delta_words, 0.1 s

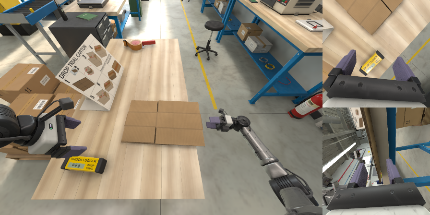R 285 614 322, -100 0 4, 0 100 0, 50. L -275 368 141, 36 91 22, 50 0 -86, 94. Base. Head -22 55. Camera 618, 0 82 57, 100 0 0

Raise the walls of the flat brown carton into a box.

R left 14 away 1 tipaway 0 L right 0 B500500500
